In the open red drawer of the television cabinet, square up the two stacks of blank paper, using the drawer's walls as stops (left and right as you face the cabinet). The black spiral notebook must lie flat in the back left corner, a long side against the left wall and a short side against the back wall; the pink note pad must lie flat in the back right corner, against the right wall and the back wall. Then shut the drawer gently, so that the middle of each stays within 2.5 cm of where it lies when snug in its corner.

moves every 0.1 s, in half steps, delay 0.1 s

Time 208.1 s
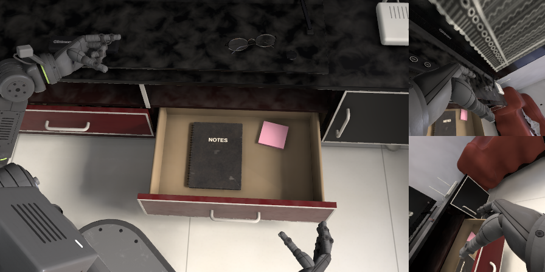C563 R542734310472507596594524526081t513490603i518589604m503590605r489590602l476588586e491746203 L441685395599500485485480403061t513511603i513411604m505463563r492466556l482468550e363735337

Re508548511 Le495522538
Re510540510 Le497518531
R500500500
hold
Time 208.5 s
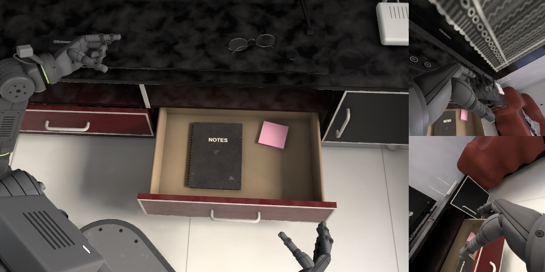C563 R542734310472507596594524526081t513490603i518589604m503590605r489590602l476588586e492753205 L441684395599500485485481403061t513511603i513411604m505463563r492466556l482468550e362739343

hold
hold
L503502497501502501500
L516508493504510510500
L537518487508520520500
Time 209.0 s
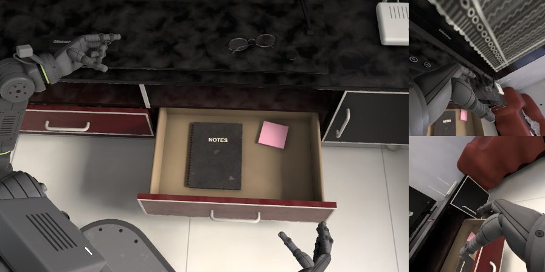C563 R542734310472507596594524526081t513490603i518589604m503590605r489590602l476588586e493755205 L441684395599500484485481403061t513511603i513411604m505463563r492466556l482468550e361739345

L568534476513530531500
L597550465516536537500
L617568454519536540500
L627582448520534541500
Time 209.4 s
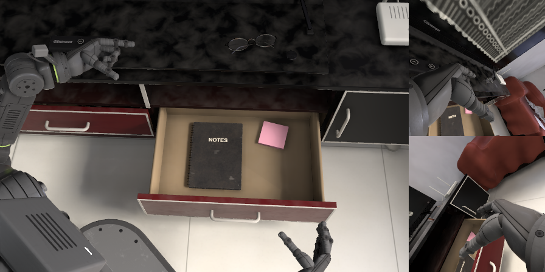C563 R542734310472507596594524526081t513490603i518589604m503590605r489590602l476588586e493755205 L450689392595513472475483405061t513511603i513411604m505463563r492466556l482468550e360735350

L629594443522530540500
L627602442522526540500
L620610443523522539500
L612618446522518537500
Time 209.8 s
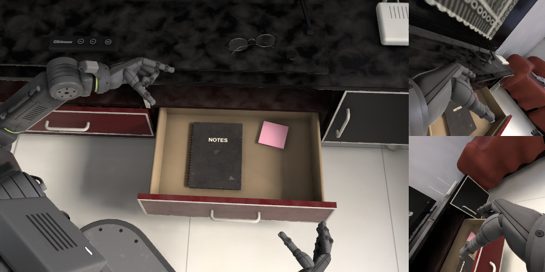C563 R542734310472507596594524526081t513490603i518589604m503590605r489590602l476588586e493755205 L469703383584536460462486409061t513511603i513411604m505463563r492466556l482468550e362725362

L602626450523514536500
L594634451523512533500
L590638452525510532500
L586644454526510530500
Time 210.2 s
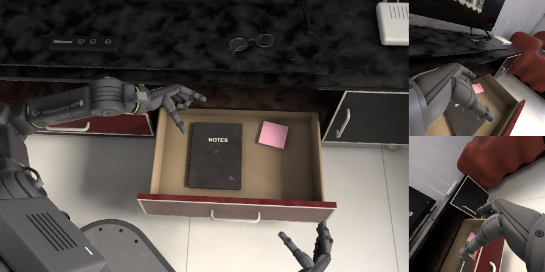C563 R542734310472507596594524526081t513490603i518589604m503590605r489590602l476588586e493755205 L485722375572556458456489411061t513511603i513411604m505463563r492466556l482468550e373723371

L580648456528508529500
L574652459526506527500
L570656463526506527500
L566656467525504526500
